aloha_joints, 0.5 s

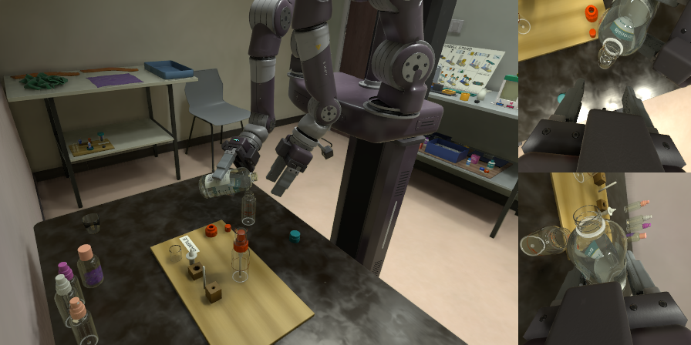R joints -31 35 64 86 -6 -64 -79, 439 59 112, 70 52 -49, 51 13 85, 62. L joints -16 20 53 124 0 -45 0, 321 114 118, 44 -13 -89, -27 -96 0, 62. Torso joints 727. Base. Camera 673 730 537, -39 -79 -48, -91 42 4
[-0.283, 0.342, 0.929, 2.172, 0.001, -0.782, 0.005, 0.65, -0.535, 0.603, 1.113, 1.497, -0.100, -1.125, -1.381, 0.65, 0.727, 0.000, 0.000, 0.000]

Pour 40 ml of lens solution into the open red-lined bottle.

[-0.284, 0.342, 0.930, 2.172, 0.002, -0.782, 0.005, 0.65, -0.541, 0.599, 1.116, 1.499, -0.085, -1.134, -1.399, 0.57, 0.727, 0.000, 0.000, 0.000]
